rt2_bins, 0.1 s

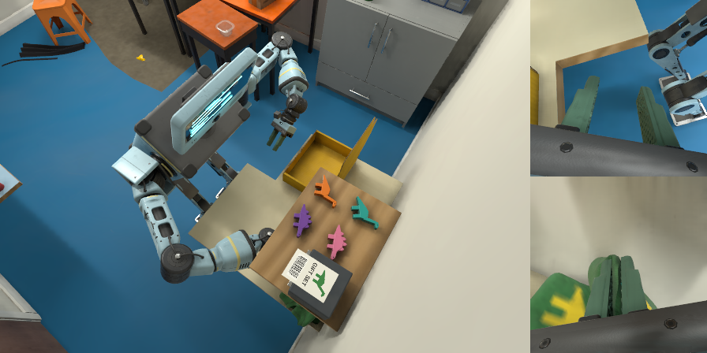R 755 -157 891, 100 1 -4, 3 -74 68, 7. L 298 219 815, -5 -80 -60, -88 32 -35, 40. Base. Camera 742 -372 1936, -30 35 -89, 80 60 -3

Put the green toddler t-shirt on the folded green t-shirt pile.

0 128 131 125 125 130 128 243 128 128 128 128 128 128 162 128 128 128
